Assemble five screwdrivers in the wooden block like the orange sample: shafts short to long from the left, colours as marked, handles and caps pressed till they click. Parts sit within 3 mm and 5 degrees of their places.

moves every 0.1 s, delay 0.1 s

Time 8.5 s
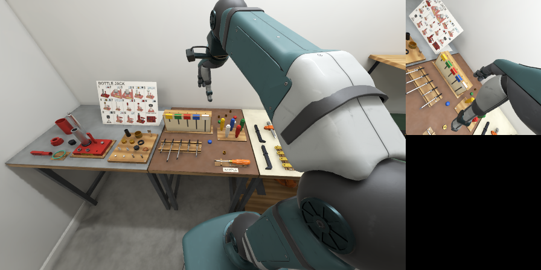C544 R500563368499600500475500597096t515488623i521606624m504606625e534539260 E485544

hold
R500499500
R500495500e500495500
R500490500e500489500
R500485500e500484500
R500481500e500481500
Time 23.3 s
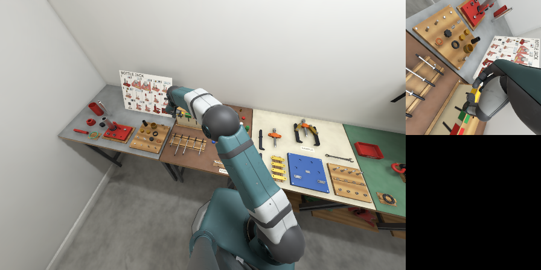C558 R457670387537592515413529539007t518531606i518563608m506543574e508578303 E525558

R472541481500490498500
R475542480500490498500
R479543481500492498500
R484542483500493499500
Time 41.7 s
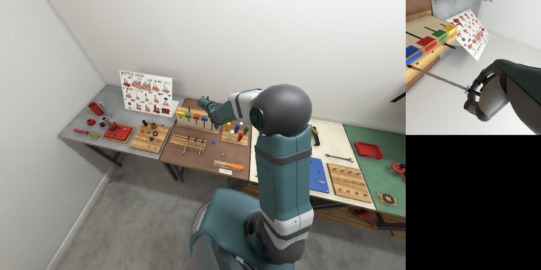C558 R508644399535539585408498539000t517535607i519553608m507544568e533552291 E525558

R520497510502504500500
R509499504
R503500501
hold
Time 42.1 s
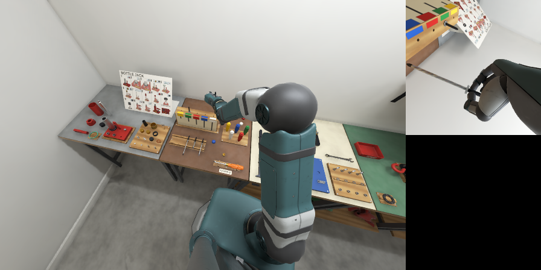C558 R516641404539535585410496543000t517535607i519553608m507544568e536553292 E525558

hold
R500500497502500502500
R499503495502501505500
R499513496501501504500
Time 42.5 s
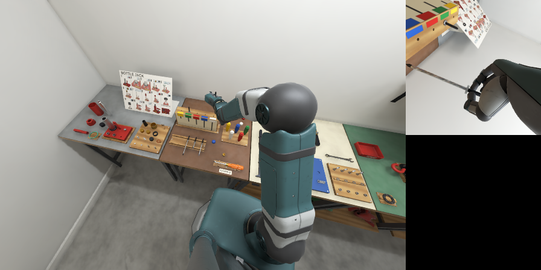C558 R517641403539534585410495543000t517535607i519553608m507544568e536553293 E525558

R500522498
R500518500
R500509500
R500503499
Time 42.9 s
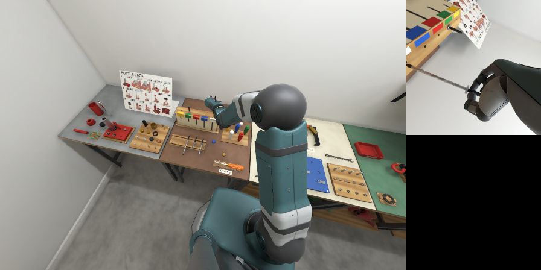C558 R516648402539535585411491544000t517535607i519553608m507544568e535557296 E525558

Rt501503499i500498499
hold
hold
R501507502
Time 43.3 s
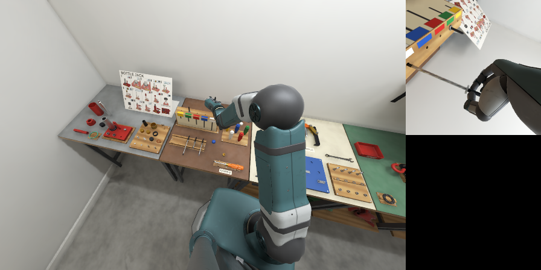C558 R516649402539535585411491544000t518535607i519554608m507544568e535557297 E525558

R501515503
R501525502
R500532501
R500536500
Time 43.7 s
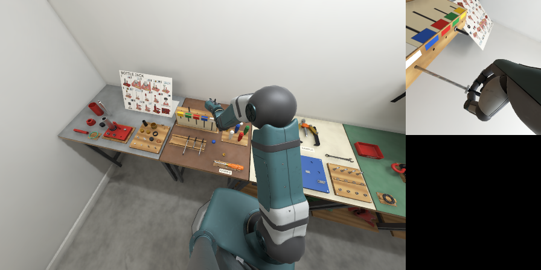C558 R517656403539535585411491544000t518535607i519554608m507544568e534562301 E525558

R500536499
R500536499
R500534499
R500528500
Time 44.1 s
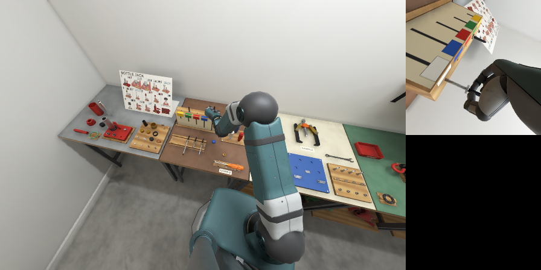C558 R517672403539535585411491544000t518535607i519554608m507544568e532573309 E525558

R500521500t501502499i500498499
R500511500t500501500i500499500
Rt500499500i500501500
Rt500496501i500503500
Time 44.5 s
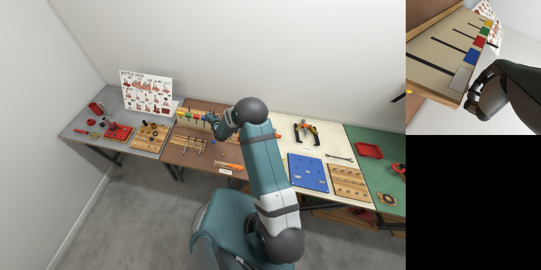C558 R517681403539535585411491544000t518535607i519554609m507544568e531580313 E525558

Rt500494500i500505499
Rt500493500i499510499m500500502
Rt500498499i499507499m500500505
Rt500501500
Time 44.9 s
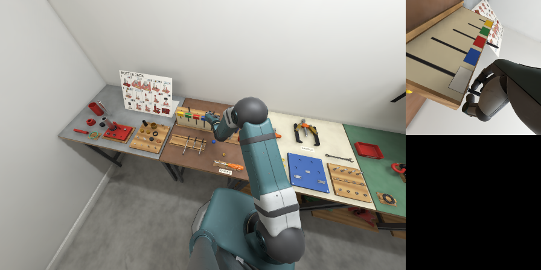C558 R517681403539535585411491544008t518529607i519560608m507544568e531580314 E525558

Rt500502500m499500504
hold
hold
R496492490500499500500m500500501
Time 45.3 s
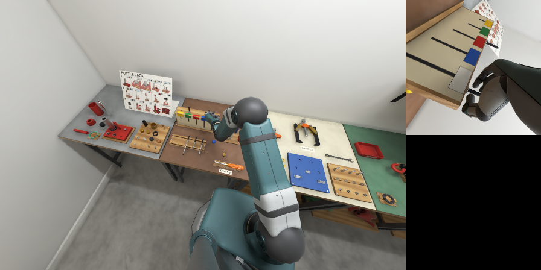C558 R517681403539535585411491544009t518530607i518564608m506544573e531580314 E525558

R490486480499497500500
R480489473495496500500
R471498472489495501500
R468506475485495500500
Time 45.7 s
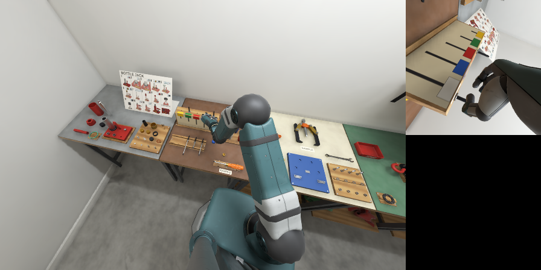C558 R508678393534542584408494540009t518530607i518564608m506544574e528572308 E525558

R468511479484495499500t500501500
R470513482483496499500i500499500
R471512484483497499500
R472513485483498498500
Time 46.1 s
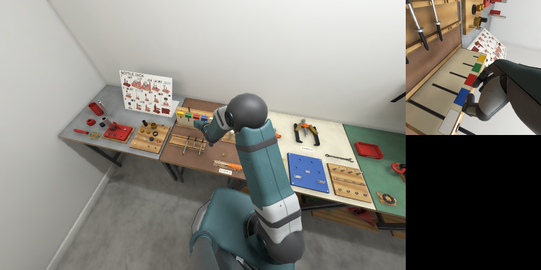C558 R495684384530561573406505534008t518531607i518563608m506544574e522568303 E525558

R472513486483498498500
R472513486483498497500
R471514486482498496500
R470515485483499496500
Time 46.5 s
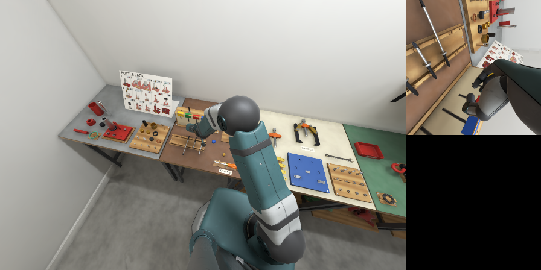C558 R485690379530575558406516529008t518531607i518563608m506544574e518568301 E525558

R469518484483499495500
R468521484484498495500
R469523485486498495500
R477522489490499496500
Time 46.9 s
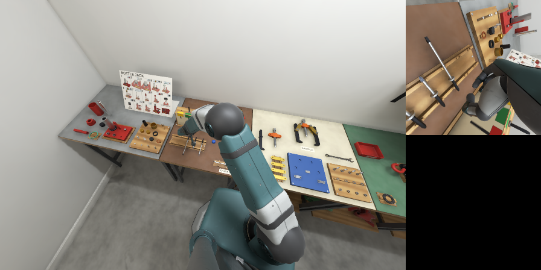C558 R472699371535585539407529521008t518531607i518563608m506544574e511574301 E525558

R486519493494500497500
R493511496497500499500
hold
hold
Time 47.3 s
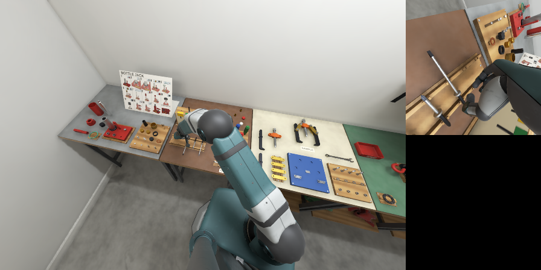C558 R467705369538587532408534518008t518531607i518563608m506544574e506581303 E525558

hold
R504509504500501500500
R508519507
R509522508500502500500
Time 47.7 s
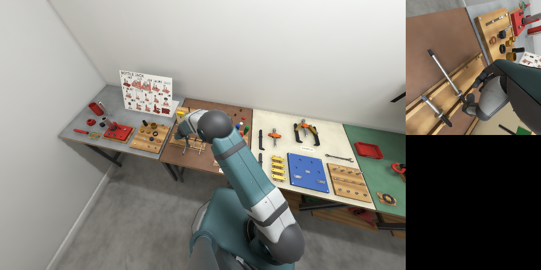C558 R468709370539586532408534519008t518531607i518563608m506544574e506585305 E525558

R509520507
R508516506500501500500
R506512504500501500500
R503506502
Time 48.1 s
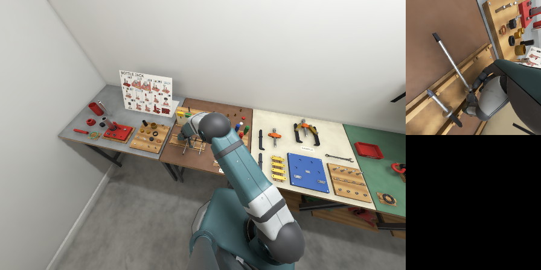C558 R471716373540586531409535521008t518531607i518563608m506544574e506590307 E525558

hold
hold
Rt500504499i501495500
hold
Rt500504500
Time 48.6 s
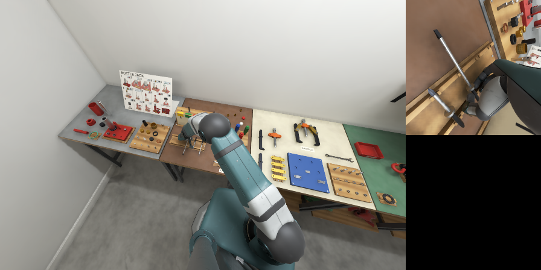C558 R472717373540586531409534521006t518532607i518562608m506544574e506591308 E525558

Ri500495500
Rt500502500i500495500
Rt500497500i500495500
Rt500498500i500499500
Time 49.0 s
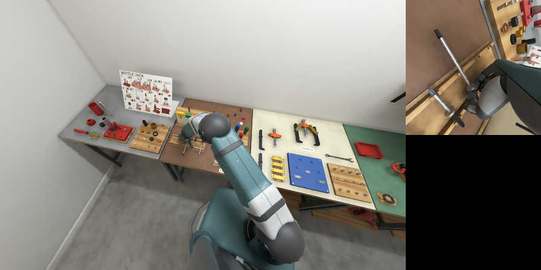C558 R472717373540586531409535521000t518535607i519556608m506544574e506591308 E525558

Rt500501499i500499499m500500499
Rt500504498i500498498m500500497
Rt500504498i501497498
Ri501496498m500500497
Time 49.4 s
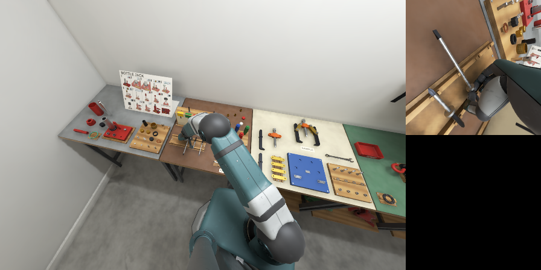C558 R472717373540586531409535521000t518535606i519555607m506544572e506591308 E525558

Rm500500497
Rm500500497
Rt500503499i500497499m500500497
Rm500500497
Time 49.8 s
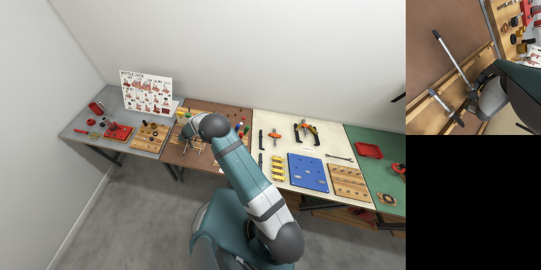C558 R472717373540586531409535521000t518535606i519554607m506544569e506591308 E525558

R499496500i500498499m500500497
R496489501t500502500
R494477500501499501500m500501500
R493465496503497501500t500501500m500500501
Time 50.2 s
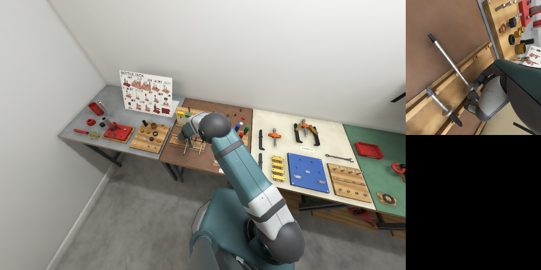C558 R471715373540586531409534521000t518535606i519554608m506544566e506589307 E525558

R495456493506496502500i500499499m500500502
R499451492509496504500m500500502
R506450498512496505500m500500502
R513451507514497505500m500500502
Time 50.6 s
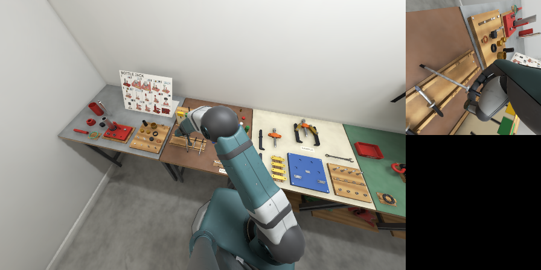C558 R469697371534585541406529519000t518535607i519555608m506544567e509574300 E525558

R518454514515499505500
R521456518516500504500
R522459520517500504500m500500501
R522460521518500504500
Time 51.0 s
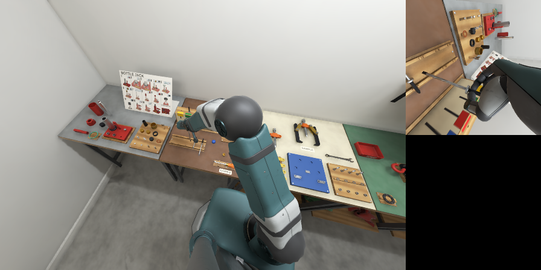C558 R475676377527575560404517522000t518535606i519555608m506544569e517561293 E525558

R523462523518501503500
R524462525518502502500
R525463526517502501500
R526464527516503501500
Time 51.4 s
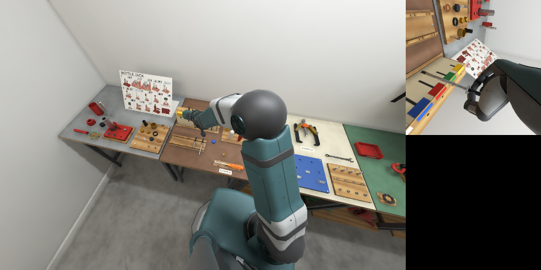C558 R486655389525555580404505527000t518535606i519555608m507544569e526554290 E525558

R527468529515504501500
R528473531513505500500
R526480529510505500500
R522489523506504500500
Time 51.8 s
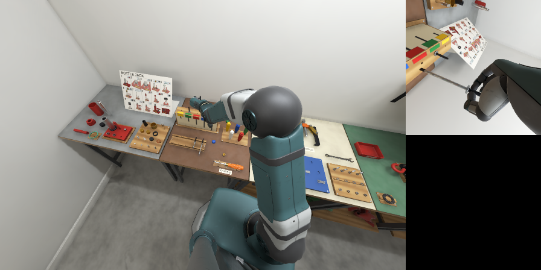C558 R496643400529539587405498532000t518535606i519555608m507544569e529554291 E525558

R514495515503503500500
R507499507
hold
hold
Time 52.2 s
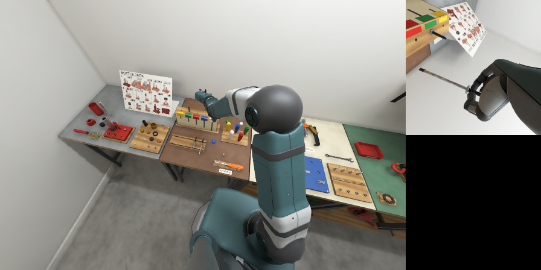C558 R502639407533534588407496536000t518535606i519555608m507544569e531555293 E525558

hold
R499507497497500501500
R498515494494501502500i500499500
R499519497493501503500
